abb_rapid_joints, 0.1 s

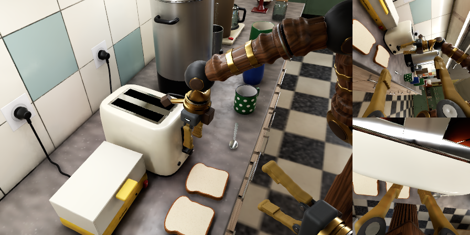R joints 155 -5 -31 104 19 -53 15, 430 -393 121, 6 -7 -100, -79 -62 0, 34. L joints 114 28 75 126 -9 20 27, 376 -128 201, 25 -96 -11, 3 -10 99, 100. Torso joints 276. Camera 637 119 665, -23 -73 -65, -94 33 -4
T_ROB_R: MoveAbsJ [155.4,-5.4,-30.7,103.8,18.8,-52.7,15.1], vmax, fine, tool0;
T_ROB_R: g_MoveTo 34.3;
T_ROB_L: MoveAbsJ [113.7,27.8,75.1,126.4,-8.9,20.1,26.6], vmax, fine, tool0;
T_ROB_L: g_MoveTo 100.0;
Set_torso [276.5];

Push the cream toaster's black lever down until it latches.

T_ROB_R: MoveAbsJ [153.8,-4.1,-31.1,102.1,18.6,-52.2,14.8], vmax, fine, tool0;
T_ROB_L: MoveAbsJ [114.2,29.2,75.1,127.2,-8.8,19.3,26.7], vmax, fine, tool0;
